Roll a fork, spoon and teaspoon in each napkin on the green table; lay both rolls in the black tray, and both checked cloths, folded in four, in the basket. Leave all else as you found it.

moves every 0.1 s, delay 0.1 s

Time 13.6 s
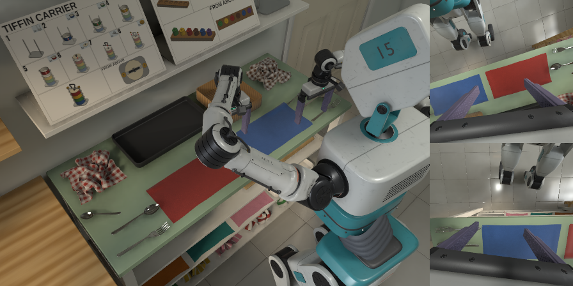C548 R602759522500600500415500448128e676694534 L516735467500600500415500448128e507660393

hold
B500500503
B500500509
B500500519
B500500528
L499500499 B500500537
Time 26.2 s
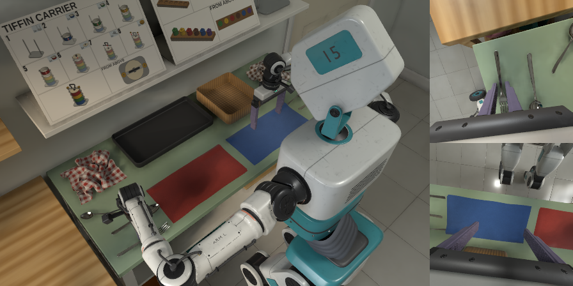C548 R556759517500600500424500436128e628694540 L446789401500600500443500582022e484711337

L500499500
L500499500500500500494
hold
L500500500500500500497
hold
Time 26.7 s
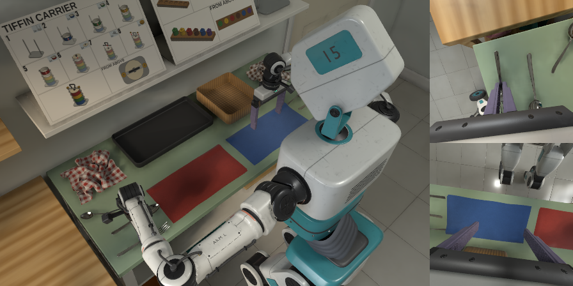C548 R556759517500600500424500436128e628694540 L446789401500600500443500582008e484712337

hold
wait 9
L500496500
L500490500
L500483501
L501477502500499500500
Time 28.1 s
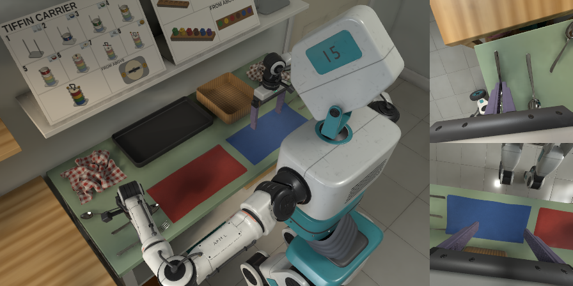C548 R556759517500600500424500436128e628694540 L446786401500600500443500582006e484712337

L503477504500496500500
L504479508500492500500
L507486512500489499500
L509493515500486499500
L509498517500483500500
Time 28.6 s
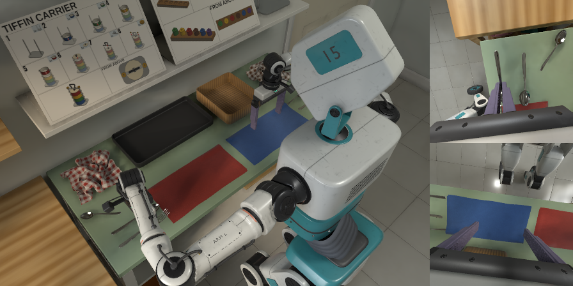C548 R556759517500600500424500436128e628694540 L448776405500600500432500574006e483709338

L510500518500482500500
L511500519500482500500
L511500519500482500500
L510500519500482500500
L510501519501482500500
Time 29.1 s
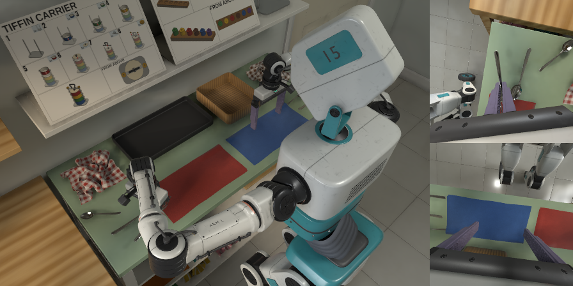C548 R556759517500600500424500436128e628694540 L454776415500600499411500546006e479697345

L510501519501482500500
L511500519501482499500
L511500519500483499500e494488517
L510500519500483500500
L510500519500482500500
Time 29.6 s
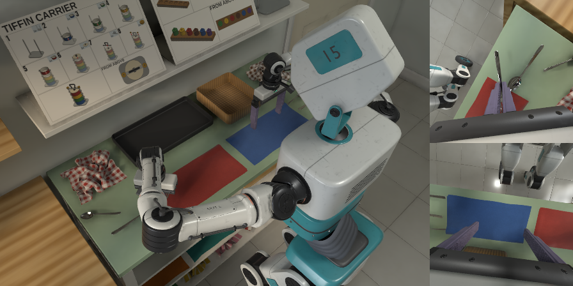C548 R556759517500600500424500436128e628694540 L460776426500600499401500514006e475687355

L510500519501482500500
L510500518501482500500
L511500518501482500500
L510500519500482500500
L510501519500482500500
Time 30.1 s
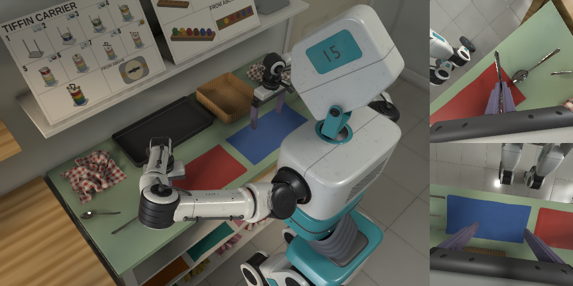C548 R556759517500600500424500436128e628694540 L465776436500600500402500480006e473681366

L510500519501482500500
L511500518501482500500
L510500519500482499500
L510502518500483499500
L508505516500486500500
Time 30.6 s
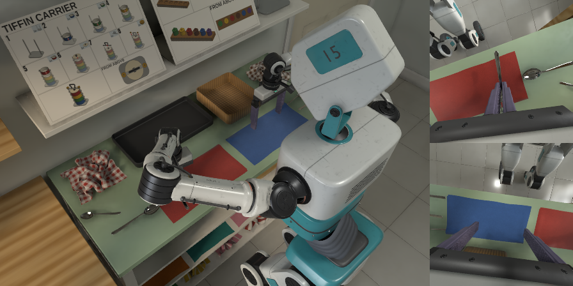C548 R556759517500600500424500436128e628694540 L471777446500600500415500448006e473676378

L506508512500489500500
L504512508501492500500
L503516504501496500500
L501517501
L500516500
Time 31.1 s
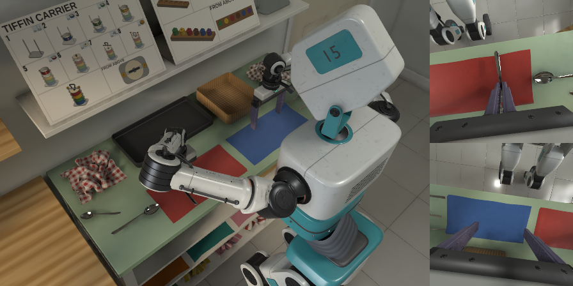C548 R556759517500600500424500436128e628694540 L474783451500600500424500435006e472676387

L500512500
L500507500
L500503500
hold
hold
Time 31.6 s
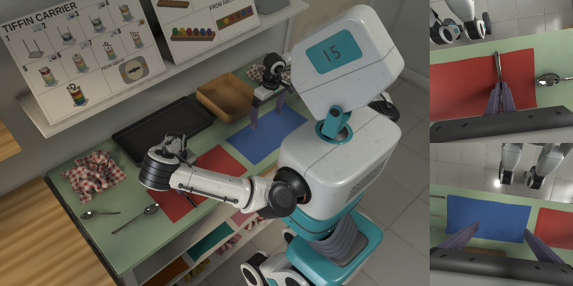C548 R556759517500600500424500436128e628694540 L474788451500600500424500435006e471678389

hold
L500499500500499500505
hold
L500500500500500500500
hold
L500500500500500500511
hold
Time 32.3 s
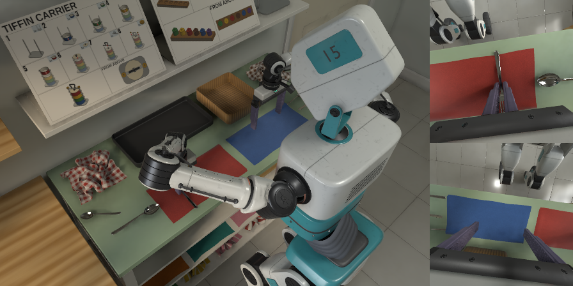C548 R556759517500600500424500436128e628694540 L474788451500600500424500435011e471678389

hold
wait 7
L500496500
L500491500500500500503
L500485500500501500500
L499480499
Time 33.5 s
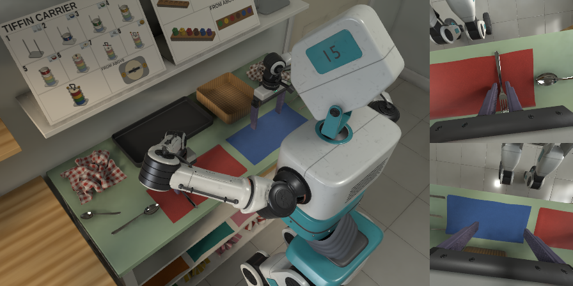C548 R556759517500600500424500436128e628694540 L474785451500600500424500435022e472677388

L497479498500503500500
L495481496500507500504
L492487493500511500500
L489493491500514500500
L487498490499516500500
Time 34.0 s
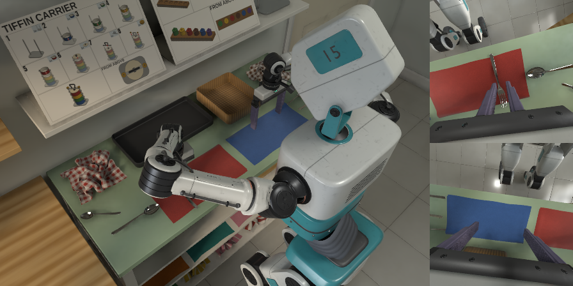C548 R556759517500600500424500436128e628694540 L471776449500600501416500445026e473674382

L487499489499518500500
L487500489500518500500
L486500489500518500500
L486500489500518500500
L486500489500518501503
